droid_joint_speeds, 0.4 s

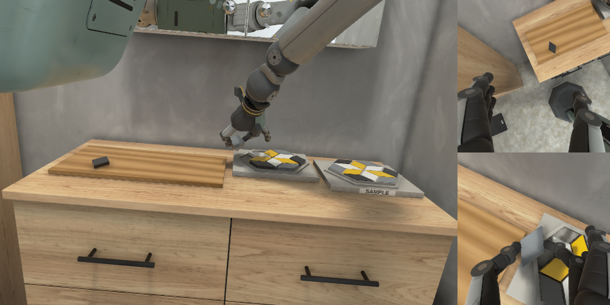R joints 99 48 -135 97 -15 -21 -168, 686 -270 81, 66 15 -74, 42 -89 19, 36, tips 0 -30 145, 23 87 140, 0 24 147, -23 88 139. L joints -53 107 86 144 -84 11 -138, 425 264 334, 41 -13 -90, -51 -85 -11, 126, tips 0 76 145, 23 -74 147, 0 -74 147, -23 -74 147. Torso joints 816. Base. Camera -208 -209 315, 96 -4 -29, -2 -100 7

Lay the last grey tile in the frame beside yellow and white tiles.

[0.01, 0.07, -0.25, -0.08, 0.35, 0.09, -0.16, 0.84, 0.000, 0.000, 0.000, 0.000, 0.000, 0.000, 0.000, 0.000, 0.000, 0.000, 0.000, 0.000, 0.00, 0.00, 0.00, 0.00, 0.00, 0.00, 0.00, 0.00, 0.000, 0.000, 0.000, 0.000, 0.000, 0.000, 0.000, 0.000, 0.000, 0.000, 0.000, 0.000, 0.000, 0.000, 0.000, 0.000]
